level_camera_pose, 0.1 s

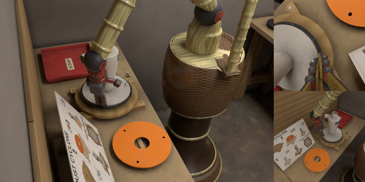R -111 892 957, 4 97 25, -18 26 -95, 0. Camera 992, 3 65 76, 100 -5 0
R472723489504597525482526405000

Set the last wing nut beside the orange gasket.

R477721491504597525482525405000
